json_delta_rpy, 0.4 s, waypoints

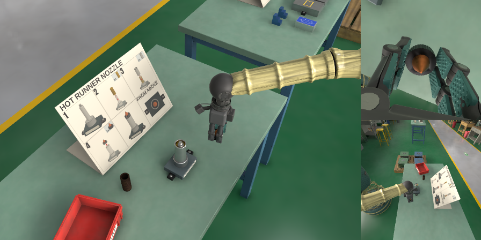R 674 -561 86, 0 -1 -100, -7 -100 1, 39. Camera 591 240 1067, 18 -63 -75, -96 -27 0

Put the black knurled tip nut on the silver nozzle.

{"arm": {"position": {"x": 72.3, "y": 81.8, "z": 93.2}, "rotation": {"roll": 0.0, "pitch": 0.3, "yaw": 2.5}, "grip": 0.27}}
